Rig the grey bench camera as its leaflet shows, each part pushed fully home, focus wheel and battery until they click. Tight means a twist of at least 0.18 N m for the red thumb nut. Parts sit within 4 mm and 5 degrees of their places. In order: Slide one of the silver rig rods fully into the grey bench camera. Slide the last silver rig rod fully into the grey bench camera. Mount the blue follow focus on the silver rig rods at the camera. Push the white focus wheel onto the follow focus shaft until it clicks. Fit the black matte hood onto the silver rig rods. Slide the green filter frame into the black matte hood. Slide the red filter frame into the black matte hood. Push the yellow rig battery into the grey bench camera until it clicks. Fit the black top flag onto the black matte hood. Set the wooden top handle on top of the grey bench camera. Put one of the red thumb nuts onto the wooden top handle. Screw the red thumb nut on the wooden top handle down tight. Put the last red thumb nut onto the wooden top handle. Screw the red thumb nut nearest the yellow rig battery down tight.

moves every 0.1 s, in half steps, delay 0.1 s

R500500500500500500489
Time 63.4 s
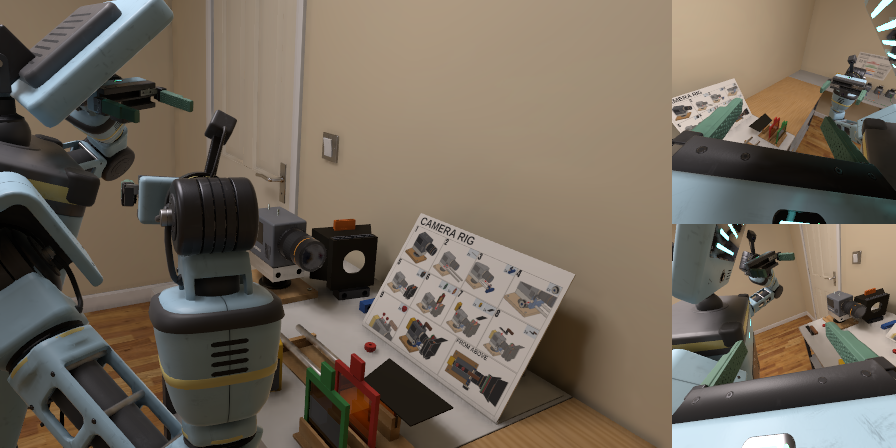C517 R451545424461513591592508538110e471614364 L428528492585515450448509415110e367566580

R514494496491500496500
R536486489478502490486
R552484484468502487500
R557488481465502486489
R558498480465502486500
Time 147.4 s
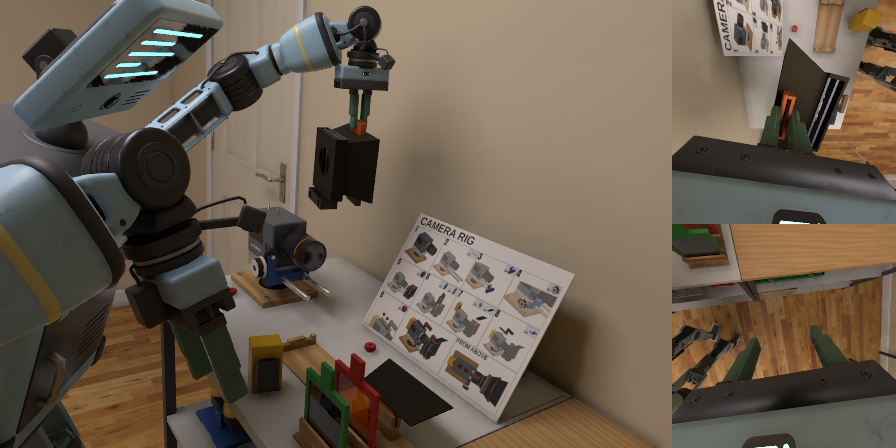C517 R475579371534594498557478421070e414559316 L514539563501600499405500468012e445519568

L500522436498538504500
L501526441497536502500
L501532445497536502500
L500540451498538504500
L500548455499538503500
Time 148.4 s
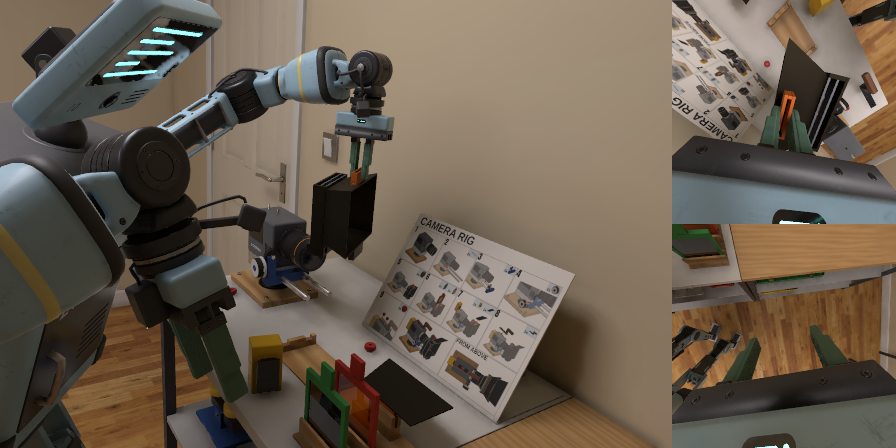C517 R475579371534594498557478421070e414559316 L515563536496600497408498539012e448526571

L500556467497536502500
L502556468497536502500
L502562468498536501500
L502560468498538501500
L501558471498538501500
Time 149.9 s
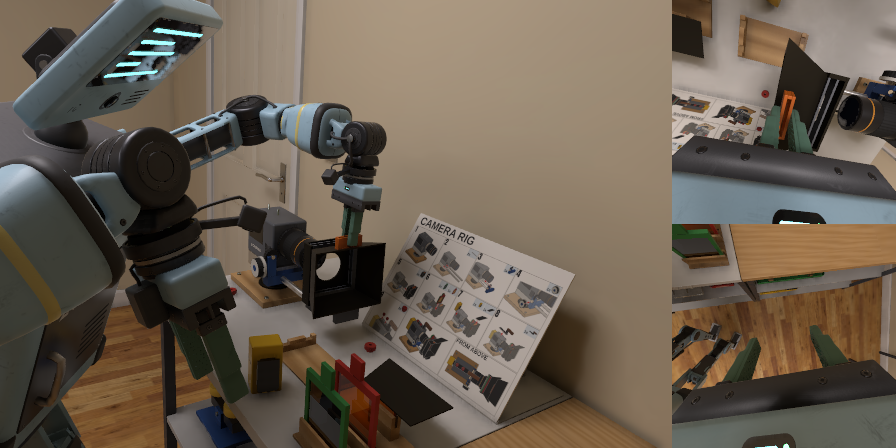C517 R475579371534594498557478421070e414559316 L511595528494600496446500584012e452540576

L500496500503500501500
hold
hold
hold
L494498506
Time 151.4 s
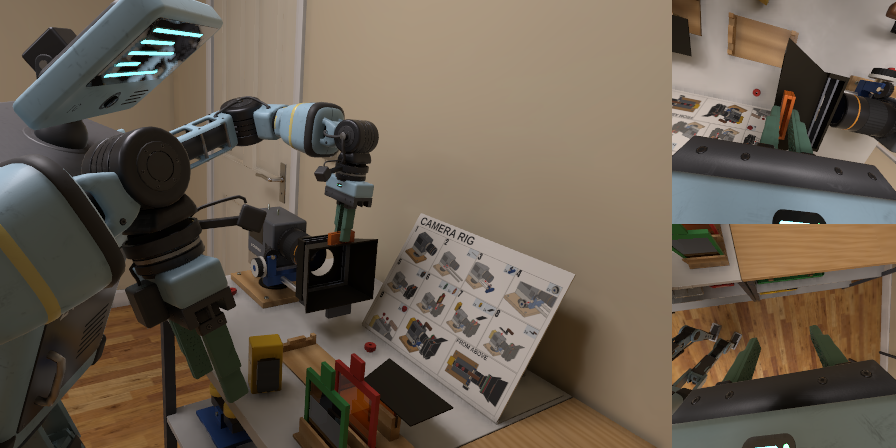C517 R475579371534594498557478421070e414559316 L508595534493600496446500584012e448541581

L492500510508500505500
L485502521514500508500
L480500529511500507500
L478496533
L478498533
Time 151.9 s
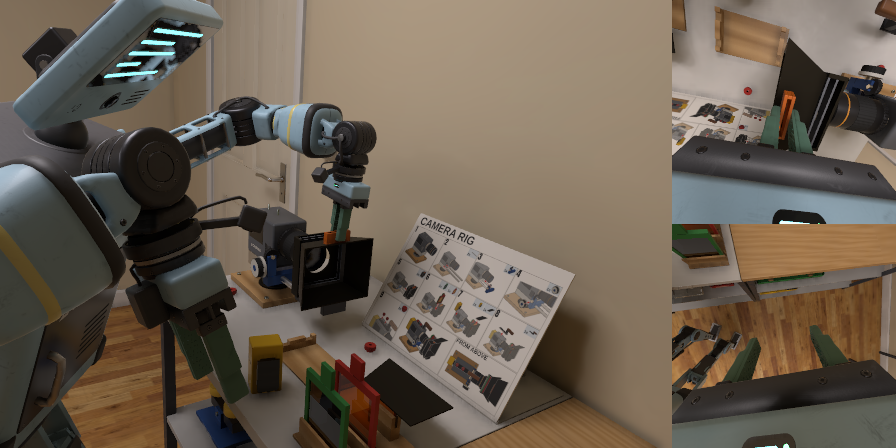C517 R475579371534594498557478421070e414559316 L505595538491600500447495584012e447542582

L483498525
hold
hold
L494500506
hold
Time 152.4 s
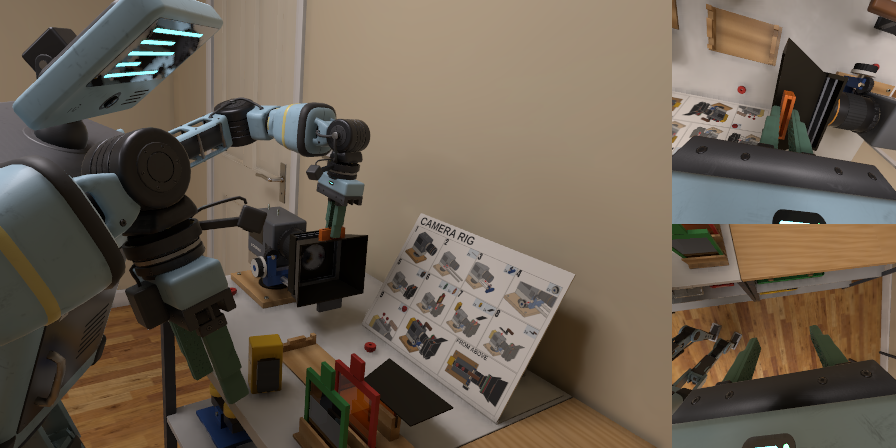C517 R475579371534594498557478421070e414559316 L503595541491600500446495584013e443543585

L494502506505500504515
hold
hold
hold
hold
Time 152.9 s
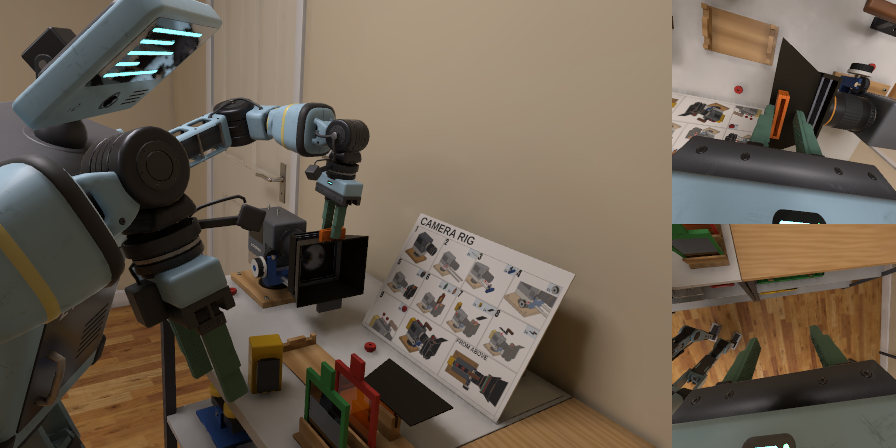C517 R475579371534594498557478421070e414559316 L502595542490600501446494584028e443543585

hold
hold
hold
L504464500e499478491
L508432495500500500503
L508438464498500501500
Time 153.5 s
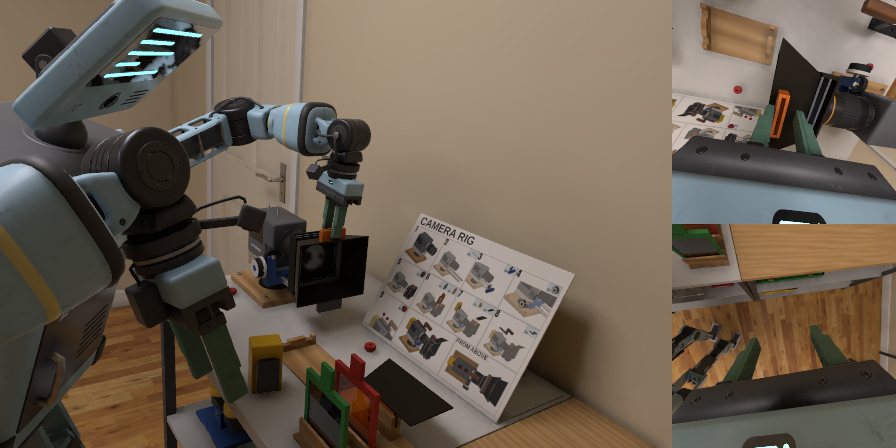C517 R475579371534594498557478421070e414559316 L502593542490599502446493584028e443541584

L508468434495500503505
L509498412496500505500
L507516401496500505503
L505522398493498504500e544492449
L505522398493498504504e542492446
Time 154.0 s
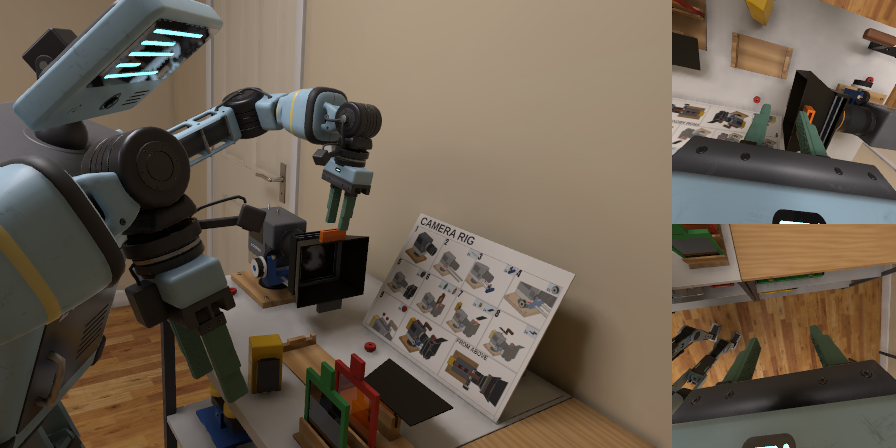C517 R475579371534594498557478421070e414559316 L504586524487599499447493584036e452536574

L506522400493500504500e541494441
L507526397493500504503
L505520398493498504500
L506522400493498504503
L506522400493500504500
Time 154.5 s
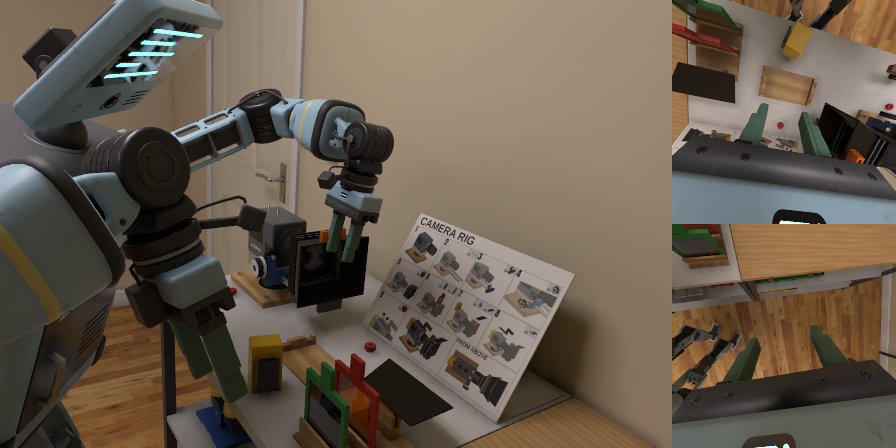C517 R475579371534594498557478421070e414559316 L505592496482598493446496584043e463536557

L505522398494500506500e533512425
L507522397493498504500e530512423
L506522400493498504503e527516422
L503524399495500503500e525524419
L503518399495502503500e516520417
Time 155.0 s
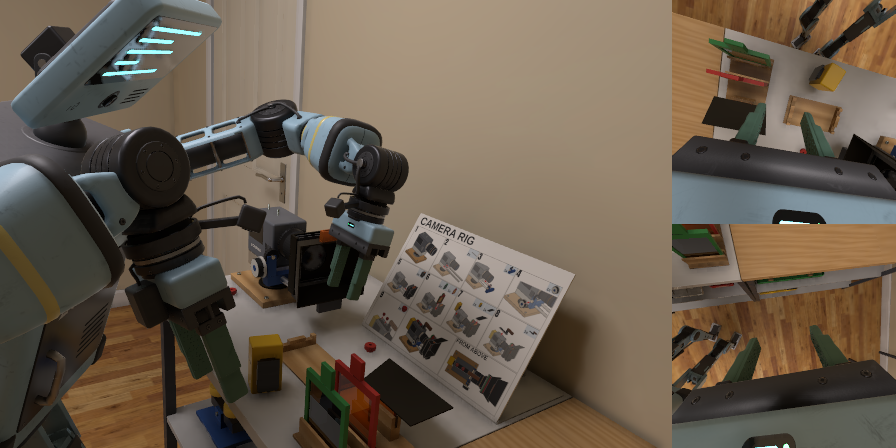C517 R475579371534594498557478421070e414559316 L507598468477597488445498584049e472540536

L500516398
L497522405497502502500
L499510430
L498506463
L500500488
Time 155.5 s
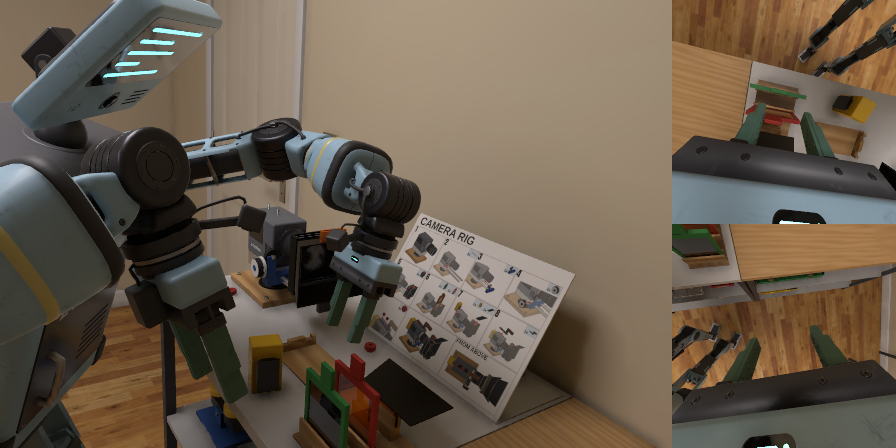C517 R475579371534594498557478421070e414559316 L506603443474596485447499585049e476546514

L500500500498500501500
L500500500
hold
hold
hold
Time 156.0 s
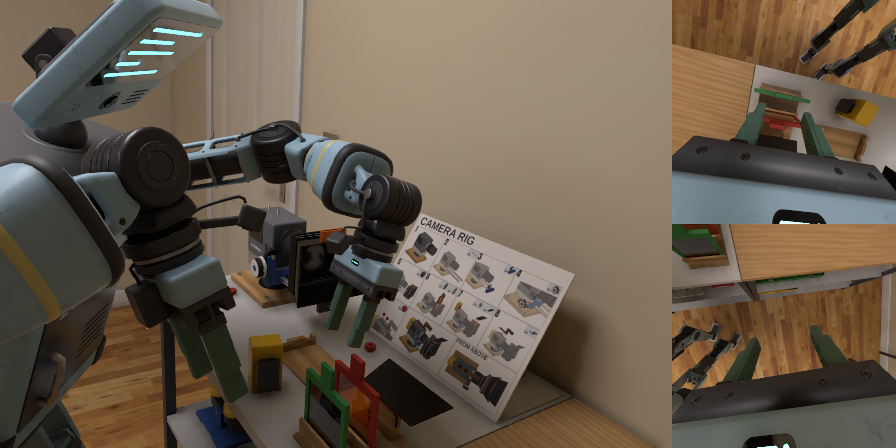C517 R475579371534594498557478421070e414559316 L506603441474595484447499585049e476546513

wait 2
L495520496
L489540493499500498500
L486548492
L489544493
L489546493
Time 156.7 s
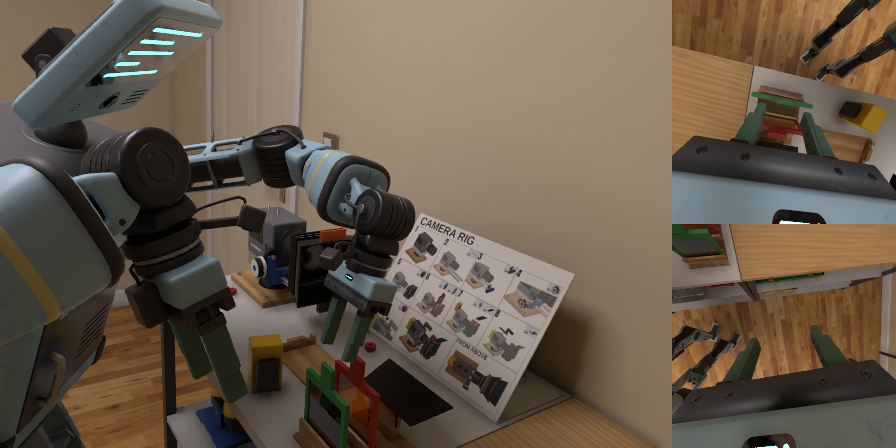C517 R475579371534594498557478421070e414559316 L504610440475595484447500585049e476549513

L489544493
L491532494e501508494
L493518497
L497506499
hold
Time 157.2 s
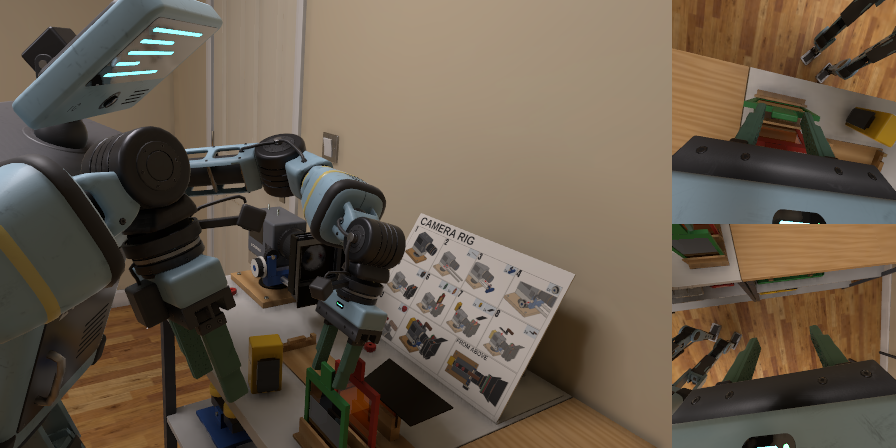C517 R475579371534594498557478421070e414559316 L502619438475595484447500585049e477553513

hold
L502500499500500500460
L500500500500500500460
L500500500500500500460
L500498500500500500466
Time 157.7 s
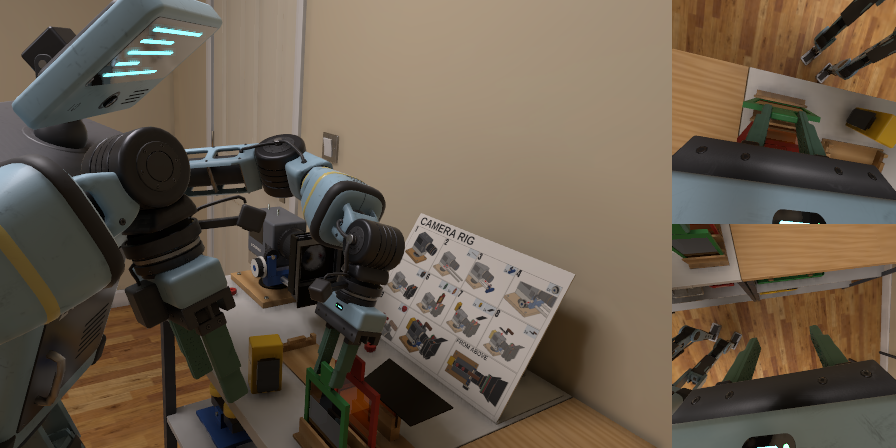C517 R475579371534594498557478421070e414559316 L502620438475595484447500585032e477553513

hold
hold
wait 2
L500462500
L500422500
L498402508502494499500
